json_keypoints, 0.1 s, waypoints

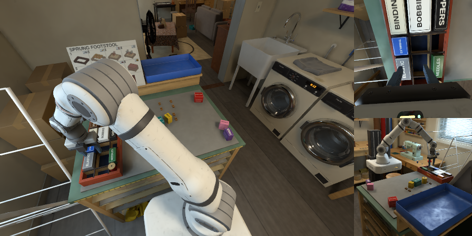R 441 413 115, 0 1 -100, -1 -100 -1, 54. Base. Camera 0 126 715, 65 -20 -73, -30 -95 0
{"arm": {"points": [440.9, 412.4, 234.9, 441.7, 450.6, 115.2, 441.1, 376.3, 114.5]}, "base": [0.0, 0.0, 0.000]}

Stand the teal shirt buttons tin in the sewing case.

{"arm": {"points": [482.9, 321.6, 238.4, 484.0, 377.5, 118.6, 481.1, 266.5, 118.2]}, "base": [0.2, 0.0, 0.000]}
